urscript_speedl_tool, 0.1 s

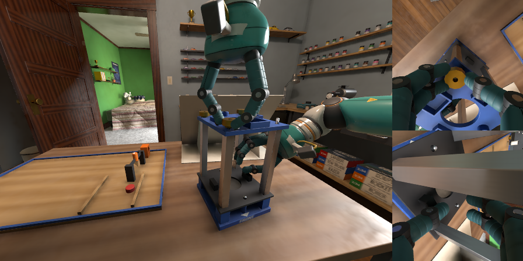R 128 187 307, -81 58 4, -58 -81 3, 21, tips 0 -20 145, 12 19 146, -12 19 146. L 55 46 219, 1 100 0, -83 0 56, 15, tips 0 16 144, 12 -17 145, -12 -16 145. Base. Head 19 17. Camera 284, 0 30 96, 100 0 0

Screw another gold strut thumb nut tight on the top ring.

speedl(in_tool([0.000, 0.000, 0.000, 0.00, 0.00, 0.00]), a=5) # right
rq_move(195) # right
set_thumb([0.000, 0.000, 0.000]) # right
set_index([0.000, 0.000, 0.000]) # right
set_middle([0.000, 0.000, 0.000]) # right
speedl(in_tool([-0.003, 0.005, 0.009, -0.06, 0.04, 2.16]), a=5) # left
rq_move(253) # left
set_thumb([0.000, 0.000, 0.000]) # left
set_index([0.000, 0.000, 0.000]) # left
set_middle([0.000, 0.000, 0.000]) # left
set_base([0.000, 0.000, 0.00])
set_head([0.00, 0.00])
